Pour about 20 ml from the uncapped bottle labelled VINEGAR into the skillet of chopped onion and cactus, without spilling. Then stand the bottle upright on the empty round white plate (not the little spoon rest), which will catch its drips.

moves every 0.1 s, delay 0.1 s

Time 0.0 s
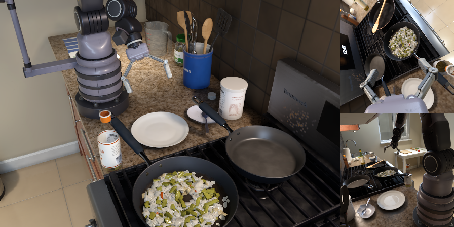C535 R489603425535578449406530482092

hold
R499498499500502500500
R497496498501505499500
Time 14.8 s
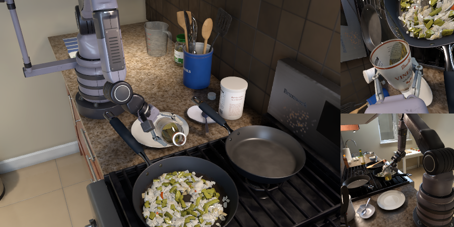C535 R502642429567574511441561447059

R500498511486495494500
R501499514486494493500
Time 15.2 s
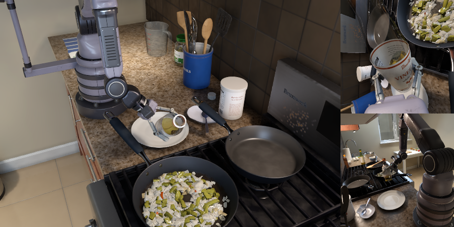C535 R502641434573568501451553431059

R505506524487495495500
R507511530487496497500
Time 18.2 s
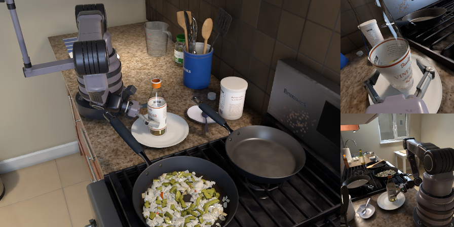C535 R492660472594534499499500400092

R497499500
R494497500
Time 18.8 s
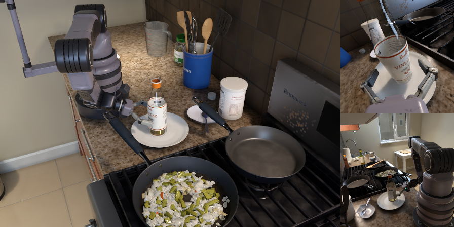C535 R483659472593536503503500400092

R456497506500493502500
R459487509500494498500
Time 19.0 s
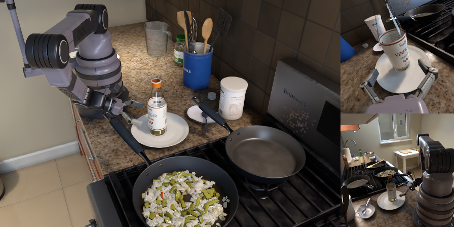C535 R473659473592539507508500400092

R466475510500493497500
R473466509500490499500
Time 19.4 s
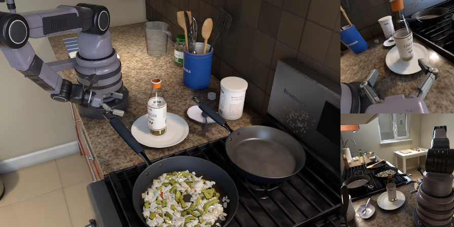C535 R460648477591537517519499402092

R493487503501495500500
hold
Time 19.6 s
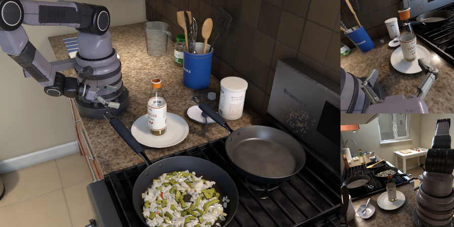C535 R457644478590537522524500403092

R500499501
hold
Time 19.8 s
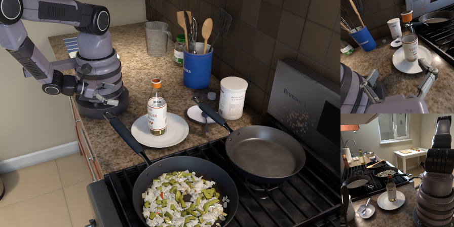C535 R457643478590537523525500403092

hold
hold
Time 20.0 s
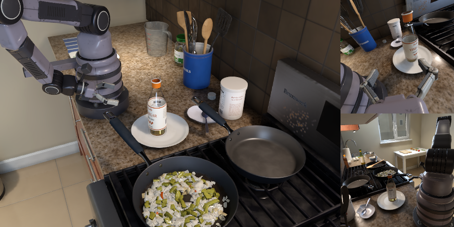C535 R457643478590537523525500403092

hold
hold
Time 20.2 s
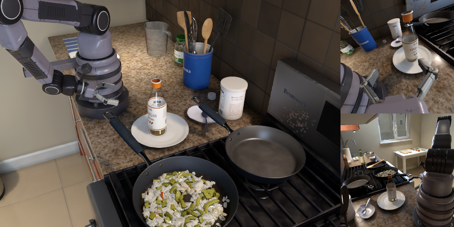C535 R457643478590537523525500403092

hold
hold
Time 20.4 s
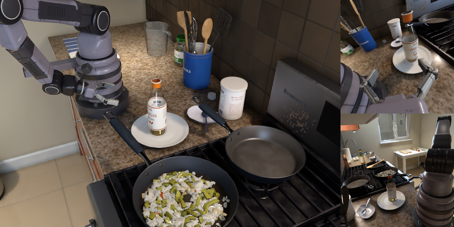C535 R457643478590537523525500403092

hold
hold
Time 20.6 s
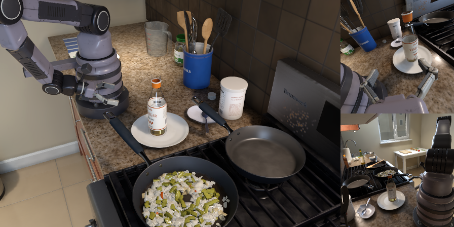C535 R457643478590537523525500403092

hold
hold
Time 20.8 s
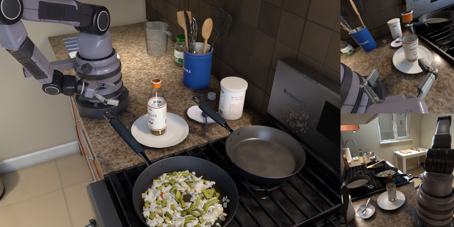C535 R457643478590537523525500403092

hold
hold
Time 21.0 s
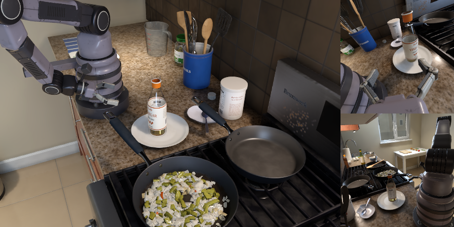C535 R457643478590537523525500403092

hold
hold
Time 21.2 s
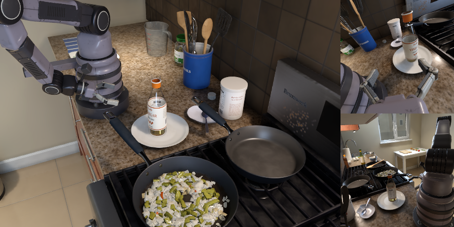C535 R457643478590537523525500403092

done
